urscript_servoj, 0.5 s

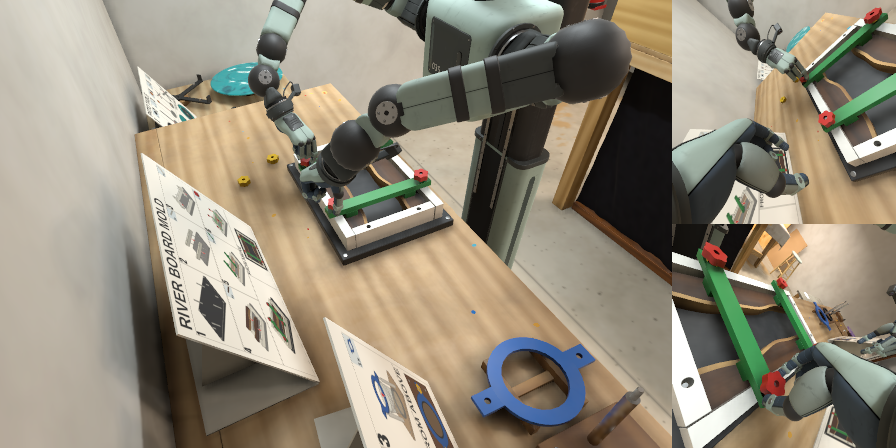R joints 121 21 35 95 5 -44 -109, 459 -64 91, 0 1 -100, -38 93 1, 15, tips 12 18 104, 15 55 105, 6 38 53, -8 35 48. L joints 135 48 38 102 27 -33 -93, 500 198 170, 0 -1 -100, -35 94 -1, 24, tips 13 -14 105, 12 -65 106, 5 -37 62, -8 -34 55. Torso joints 744. Base. Camera 670 763 681, -22 -69 -69, -92 37 -7
servoj([2.1043, 0.3613, 0.6041, 1.6549, 0.0863, -0.7761, -1.8957]) # right
rq_move(206) # right
set_thumb([0.012, 0.018, 0.104]) # right
set_index([0.015, 0.055, 0.105]) # right
set_middle([0.006, 0.038, 0.053]) # right
set_ring([-0.008, 0.035, 0.048]) # right
servoj([2.3525, 0.8321, 0.6654, 1.7868, 0.4683, -0.5760, -1.6166]) # left
rq_move(178) # left
set_thumb([0.013, -0.014, 0.105]) # left
set_index([0.012, -0.065, 0.106]) # left
set_middle([0.005, -0.037, 0.062]) # left
set_ring([-0.008, -0.034, 0.055]) # left
set_torso([0.744])
set_base([0.000, 0.000, 0.0000])

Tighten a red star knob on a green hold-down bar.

servoj([2.1393, 0.4762, 0.6378, 1.8309, 0.1348, -0.4557, -1.6223]) # right
rq_move(255) # right
set_thumb([0.016, 0.046, 0.094]) # right
set_index([0.018, 0.028, 0.092]) # right
set_middle([0.006, 0.038, 0.052]) # right
set_ring([-0.008, 0.036, 0.047]) # right
set_middle([0.005, -0.037, 0.061]) # left
set_ring([-0.009, -0.034, 0.055]) # left
set_base([0.000, 0.000, -0.0003])
